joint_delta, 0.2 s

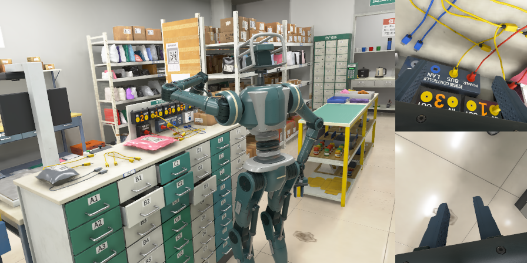R joints 2 56 -85 79 -164 25 -81, 93 -379 584, -1 -1 -100, 44 90 -1, 34. L joints 111 42 -88 112 83 -103 95, 470 197 1220, 40 24 -88, -48 88 1, 90. Torso joints 487. Base. Camera -1167 1065 1515, 85 -47 -24, -50 -87 -6

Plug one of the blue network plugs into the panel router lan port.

L500498500499500498505500 B500500500
